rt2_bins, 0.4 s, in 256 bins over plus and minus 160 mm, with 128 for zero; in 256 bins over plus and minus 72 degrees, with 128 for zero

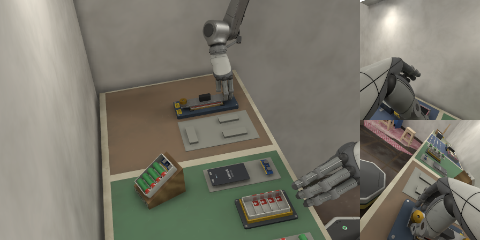R 188 -597 48, 1 0 -100, 58 81 0, 35, tips 14 24 134, 25 76 136, 7 76 135, -11 43 71. L 611 67 340, 53 -61 -59, -85 -35 -40, 104, tips 9 10 133, 25 -112 135, 7 -113 135, -11 -113 131. Base. Camera 1149 425 944, -48 -66 -58, -76 64 -10

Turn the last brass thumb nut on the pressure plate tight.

0 126 127 129 128 128 216 185 128 128 128 128 122 128 128 124 128 128 128 128 128 128 128 128 128 128 0 128 128 128 128 128 128 128 128 128 128 128 128 128 128 128
